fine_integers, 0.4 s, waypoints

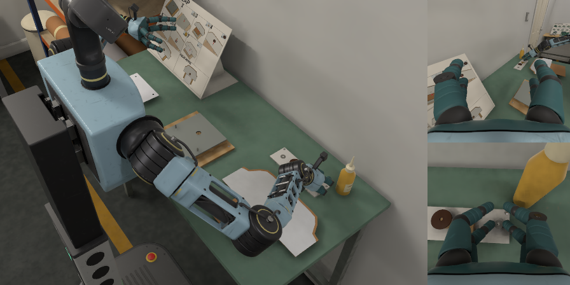R 603 -301 876, 71 4 -71, 6 -100 0, 14, tips 19 -15 131, 19 15 131, -19 15 131, -19 -14 131. L 444 357 1140, 60 -79 -7, -80 -60 -4, 112, tips 19 66 131, 19 -66 131, -19 -66 131, -19 66 131. Base. Camera -197 -825 2004, 40 56 -73, 81 -58 0
60294,-30076,87603,-28804,-812,-11938,1379,1856,-1512,13117,1857,1488,13109,-1857,1467,13084,-1857,-1449,13082,44404,35746,113965,17300,-8988,16419,11170,1857,6611,13104,1857,-6615,13100,-1857,-6615,13100,-1857,6615,13101,0,0,0

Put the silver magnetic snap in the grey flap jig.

60345,-30080,86966,-28812,-818,-11987,1379,1856,-1471,13137,1857,1499,13104,-1857,1398,13094,-1857,-1431,13094,44375,35769,113968,17287,-8991,16432,11170,1857,6612,13103,1857,-6616,13100,-1857,-6616,13100,-1857,6616,13100,0,0,-1
